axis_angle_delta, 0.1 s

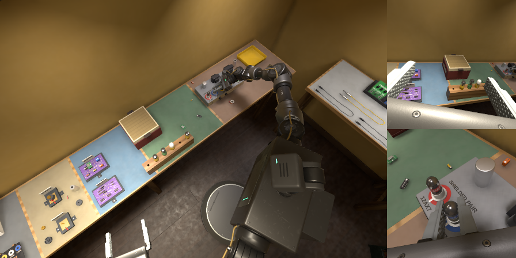R 548 -595 100, 60 49 -63, 64 -77 0, 19. L 467 378 512, 73 -64 -25, -67 -75 -3, 110. Base. Camera 280 246 1279, 20 -37 -91, -88 -47 1

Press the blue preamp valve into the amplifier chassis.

right position: 0.0 0.0 -0.9; rotation: 0.04 0.94 -0.33 0.3; gripper: 0.0
left position: 0.1 0.0 0.0
